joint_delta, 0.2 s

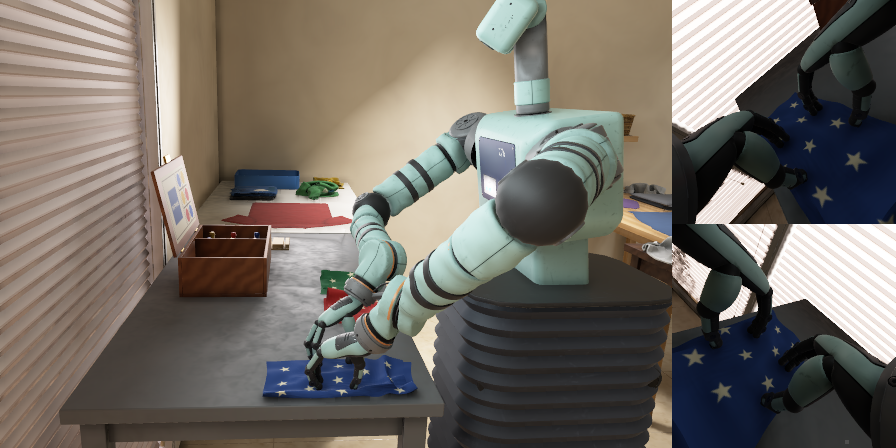R joints 64 10 -77 90 40 -85 116, 437 143 14, 0 23 -97, 98 18 4, 44, tips 13 11 104, 18 68 105, 3 68 105. L joints 74 75 -107 121 13 -38 122, 439 223 15, 0 -23 -97, -98 19 -4, 44, tips 13 -11 104, 18 -68 106, 3 -67 106. Torso joints 217. Base. Camera 520 1014 478, -9 -97 -24, -100 8 3

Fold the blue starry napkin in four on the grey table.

R499498498494497505499501t500500500i500499500m500500500 L495496502495497500501501t500500500i500501500m500500500 B500500500
